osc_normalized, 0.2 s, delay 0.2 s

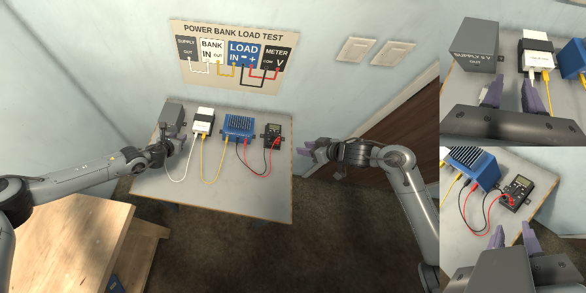R 566 -333 152, 51 36 -78, 57 -82 -1, 36. L 652 178 95, 75 -21 -62, -28 -96 0, 36. Base. Head 0 62. Camera 224 0 808, 47 0 -88, 0 -100 0

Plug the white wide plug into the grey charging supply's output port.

[0.000, 0.000, 0.000, 0.000, 0.000, 0.000, 0.24, -0.044, 0.166, -0.074, -0.013, 0.000, -0.056, 0.24, 0.000, 0.000, 0.000, 0.000, 0.000]
